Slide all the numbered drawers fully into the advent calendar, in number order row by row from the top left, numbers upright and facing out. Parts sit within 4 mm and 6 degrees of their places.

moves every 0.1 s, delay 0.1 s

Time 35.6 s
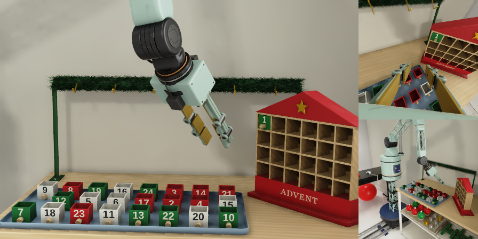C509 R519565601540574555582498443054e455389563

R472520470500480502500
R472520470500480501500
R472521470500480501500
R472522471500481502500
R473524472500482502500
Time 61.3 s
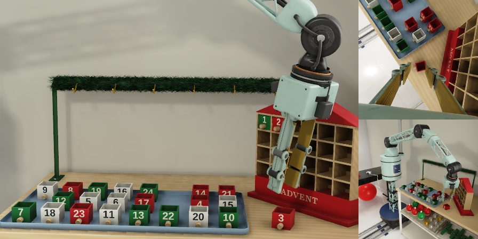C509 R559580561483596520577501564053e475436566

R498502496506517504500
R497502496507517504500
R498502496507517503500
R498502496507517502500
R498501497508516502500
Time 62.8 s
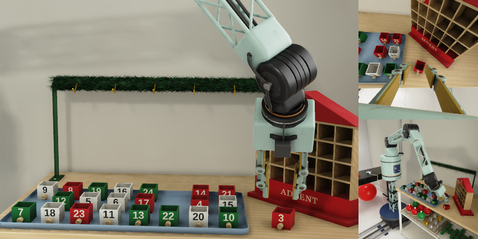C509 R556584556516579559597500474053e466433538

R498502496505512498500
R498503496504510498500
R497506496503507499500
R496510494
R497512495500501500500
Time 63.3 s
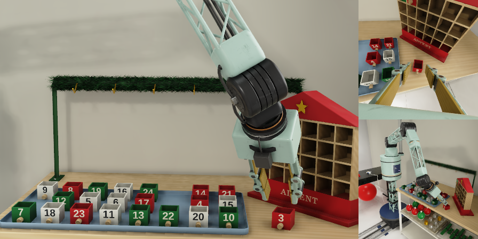C509 R554587553527575561591500459053e463432533

R499511498
R500508501
R500504501500500500500
hold
hold
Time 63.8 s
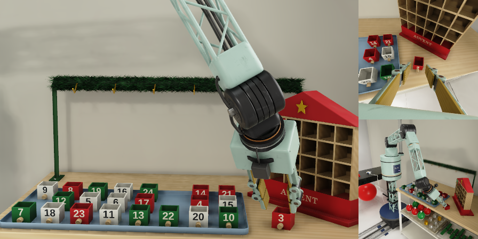C509 R554590553527574561591500459053e464435533

R501506502
R502512504
R503518507
R503521507
R503518506
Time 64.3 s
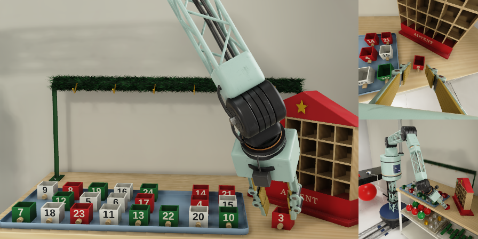C509 R555597556527574561591501459053e466441534

R502515505
R501509503
R501505501
hold
hold
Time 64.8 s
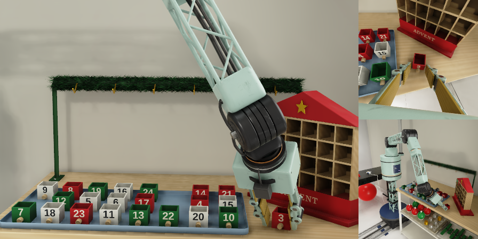C509 R556602557527574561591500459053e467445535

hold
R500500500500500500460
R500500500500500500460
R500500500500500500460
R500500500500500500460
R500500500500500500490
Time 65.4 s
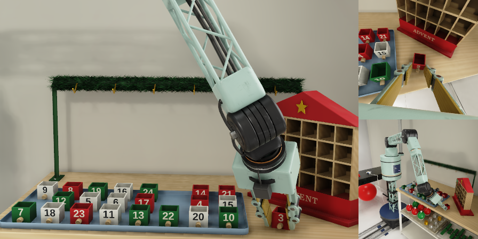C509 R556602557527574561591500459043e467445535

R500500500500500500490
R500500500500500500490
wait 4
R499493499
R498484497
R497471495
R497462495500501500500
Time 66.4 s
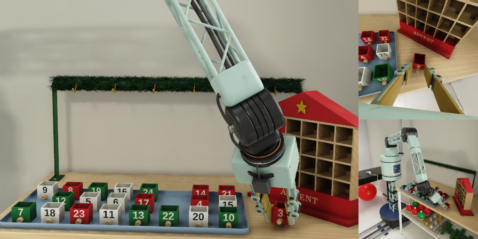C509 R555595556529574561591499458042e465438534

R495455503501504500500
R493451514502508500500
R492453526503512499500
R492456534504515498500
R492462539505516498500
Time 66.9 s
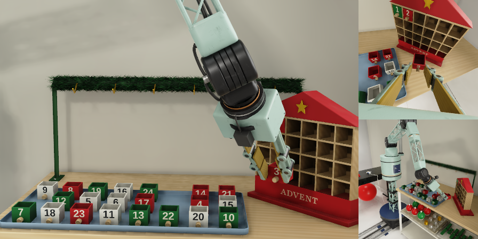C509 R552570565543571556580498440042e459409542

R493466540505516498500
R497470540504515498500
R502474539504513499500
R509482535503508499500
R514491527502503499500
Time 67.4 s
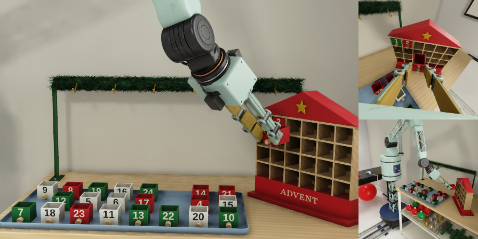C509 R551555586559566546562500421042e456391560

R514497517
R511500510
R505501505
R502501502
hold
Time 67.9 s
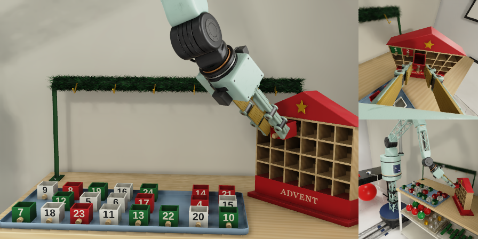C509 R556555591559565547562500421042e458392564

hold
R503500502
R505500504
R506500505
R505500504
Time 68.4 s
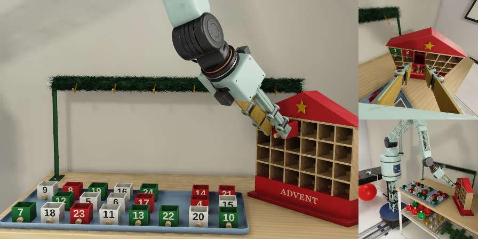C509 R558555592559565547562500421042e458393565

R504500503499501501500
R504500503498501502500
R506498505497500504500
R509496507496500505500
R511496509495500505500
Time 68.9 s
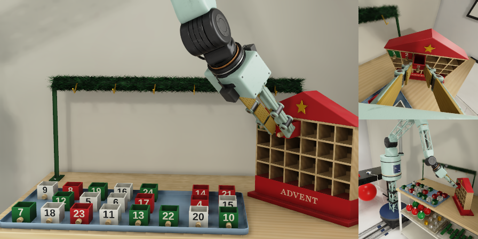C509 R561554595556570545561501421042e458392570

R512497510496501503500
R511498508497501502500
R508499506498501501500
hold
hold
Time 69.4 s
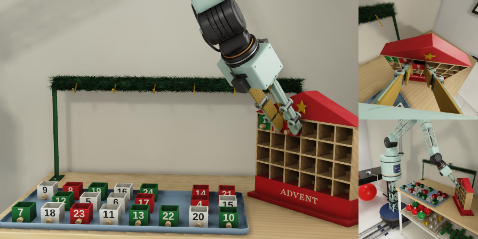C509 R566553599553574541561500421042e459391575

hold
R500500500
R500500500500499500511
hold
hold
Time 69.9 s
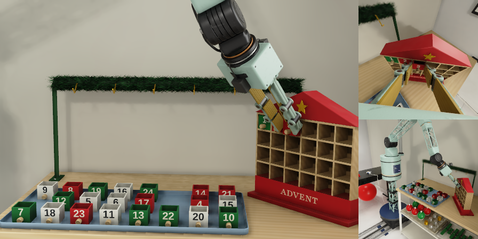C509 R566553598553574541561500421054e459391575

hold
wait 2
R497500498
R494500496
R490501495
R486502496
